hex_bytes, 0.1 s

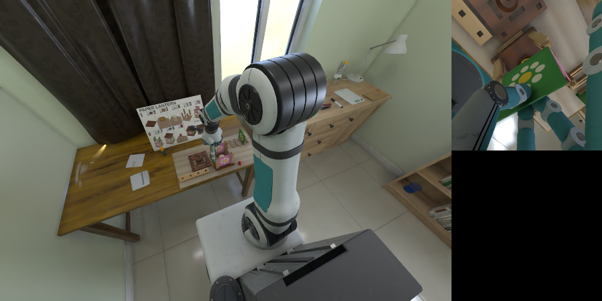R -69 644 527, -2 98 21, 92 -6 38, 1, tips 0 -6 146, 95 -31 143, 6 7 147, -6 7 147, -90 -29 145. Base. Head -22 53. Camera 1621, 0 80 60, 100 0 0

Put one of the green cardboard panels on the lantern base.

7F47FA80B800800800FFF800800800800800800800800800800800800800800800800800800800800
